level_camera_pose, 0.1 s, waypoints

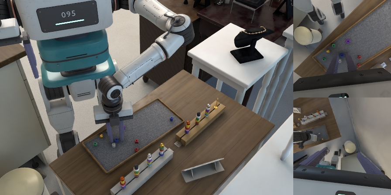R -378 582 644, 0 100 0, -95 0 -30, 128. L -112 942 709, 0 100 0, 98 -1 18, 27. Camera 966, 0 72 70, 100 0 0
R406646411500600500405500470128 L472735427500600500598499518027

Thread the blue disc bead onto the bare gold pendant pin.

L472737427
